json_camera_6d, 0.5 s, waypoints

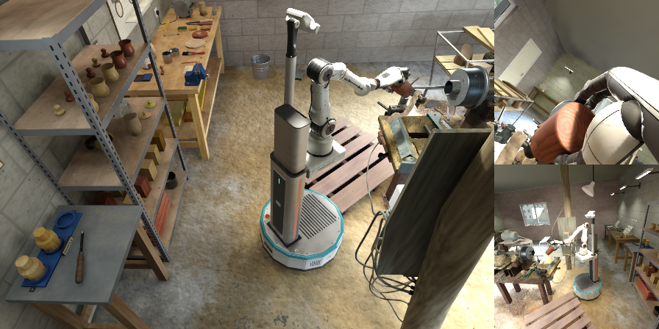R 898 -484 1796, 75 22 62, 56 -72 -42, 80, tips 21 12 177, 34 114 178, 9 114 178, -14 61 79, -31 59 72. Base. Camera 1387, -5 -69 -72
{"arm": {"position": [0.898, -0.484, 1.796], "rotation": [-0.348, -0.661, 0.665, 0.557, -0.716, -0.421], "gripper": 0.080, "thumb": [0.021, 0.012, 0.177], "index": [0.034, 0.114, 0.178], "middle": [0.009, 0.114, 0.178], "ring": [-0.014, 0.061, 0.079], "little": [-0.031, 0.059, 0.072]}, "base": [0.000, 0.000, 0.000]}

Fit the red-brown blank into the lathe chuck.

{"arm": {"position": [0.923, -0.484, 1.791], "rotation": [-0.258, -0.661, 0.705, 0.419, -0.734, -0.534], "gripper": 0.065, "thumb": [0.023, 0.044, 0.173], "index": [0.033, 0.099, 0.176], "middle": [0.009, 0.100, 0.175], "ring": [-0.015, 0.061, 0.080], "little": [-0.030, 0.058, 0.073]}, "base": [0.000, 0.000, 0.000]}
